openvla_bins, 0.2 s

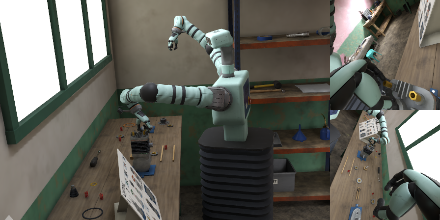R 52 -387 2497, 0 94 33, -61 26 -75, 12, tips 14 22 91, 14 57 92, 6 36 63. L -106 119 1971, 6 96 28, -81 -11 58, 11, tips 14 -22 91, 14 -57 92, 5 -36 62. Base. Camera 886, -7 -96 -28

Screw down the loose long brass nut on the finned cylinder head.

128 128 128 128 128 128 37 128 128 128 128 128 128 128 128 128 127 128 128 123 47 105 34 128 126 127 128 129 128 128 128 128 128 128 128
